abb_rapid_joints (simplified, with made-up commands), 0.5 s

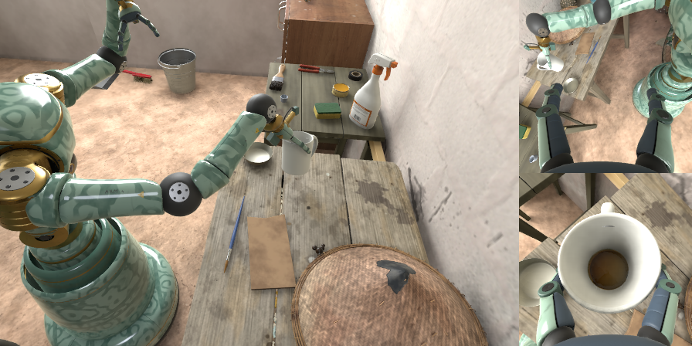R joints 93 17 -54 59 45 -80 98, 659 -114 123, 59 3 -80, 32 -93 20, 71, tips 0 -38 98, 0 44 96. L joints 85 52 -9 106 -52 106 -125, 343 182 315, 6 -81 -59, -94 15 -30, 83, tips 0 50 96, 0 -49 97. Torso joints 152. Camera 342 -634 655, 26 63 -73, 93 -36 3
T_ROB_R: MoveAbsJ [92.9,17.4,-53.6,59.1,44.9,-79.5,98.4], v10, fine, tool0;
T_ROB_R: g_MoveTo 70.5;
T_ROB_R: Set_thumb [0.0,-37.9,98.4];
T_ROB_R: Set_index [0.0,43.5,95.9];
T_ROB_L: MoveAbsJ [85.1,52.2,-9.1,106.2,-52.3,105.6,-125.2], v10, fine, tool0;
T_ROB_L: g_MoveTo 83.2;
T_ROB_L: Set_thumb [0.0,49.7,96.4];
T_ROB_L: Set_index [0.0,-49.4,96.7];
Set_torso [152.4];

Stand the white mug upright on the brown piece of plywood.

T_ROB_R: MoveAbsJ [94.0,19.4,-60.2,70.9,47.5,-86.6,90.0], v100, fine, tool0;
T_ROB_R: g_MoveTo 55.7;
T_ROB_R: Set_thumb [0.0,2.9,89.5];
T_ROB_R: Set_index [0.0,-23.4,53.9];
